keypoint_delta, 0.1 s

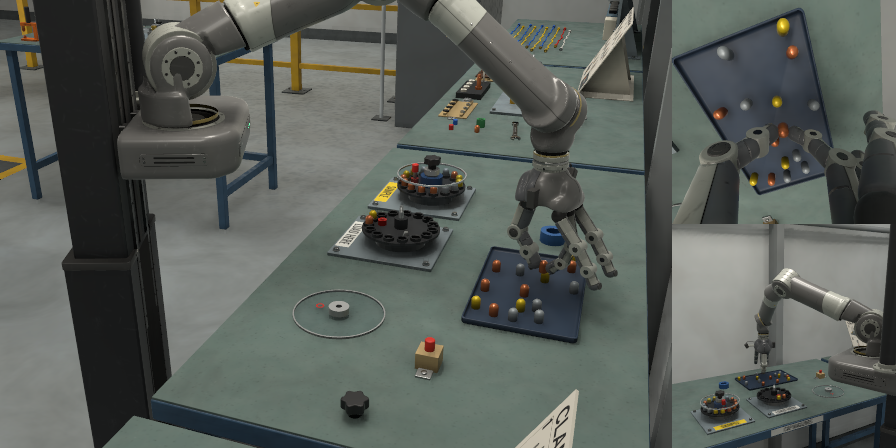R 372 602 1192, 4 100 -4, 74 -6 -67, 10, tips 0 -19 175, 30 108 169, 0 15 177, -30 108 170. Base. Camera 666, 0 41 91, 100 0 0

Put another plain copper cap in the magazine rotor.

R459485524505500493493501511t500506498i500493504m500489495r500494503
